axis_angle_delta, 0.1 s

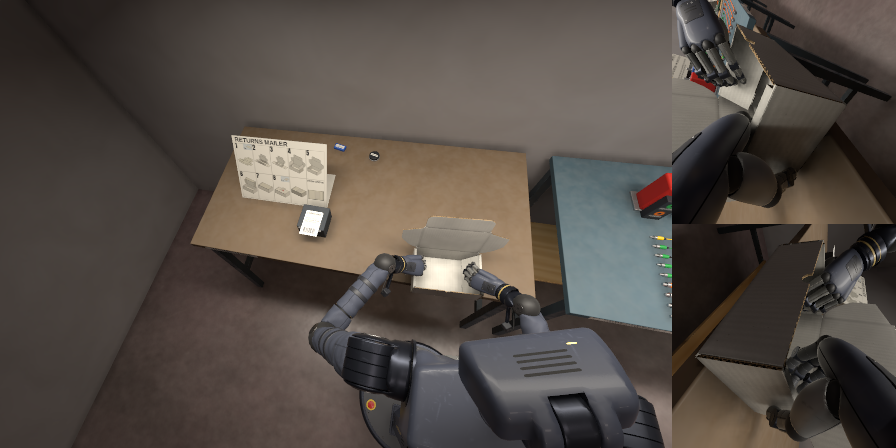R 468 -102 897, 71 -2 -70, 3 100 1, 31, tips 15 25 124, 22 74 127, 4 68 125, -13 68 122, -28 70 109. L 463 128 861, 45 0 -89, 1 100 0, 3, tips 16 -42 122, 21 -60 124, 4 -60 124, -12 -59 121, -27 -61 110. Base. Camera 44 220 2022, 42 19 -89, 23 -97 -10

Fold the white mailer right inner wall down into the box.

right position: -0.3 0.0 -1.6; rotation: 0.48 0.87 0.09 5.9; gripper: 3.3; thumb: 0.0 -0.2 0.0; index: 0.1 -0.1 -0.1; middle: 0.0 0.1 0.0; ring: 0.0 0.2 0.0; little: 0.0 0.2 0.0
left position: 0.0 0.0 0.0; rotation: -0.52 -0.80 -0.32 0.2; gripper: 0.0; thumb: 0.0 -2.6 -1.4; index: 0.0 1.5 -0.5; middle: 0.0 1.0 -0.5; ring: 0.0 0.4 -0.1; little: 0.0 0.0 0.0
base: 0.0 0.0 0.0
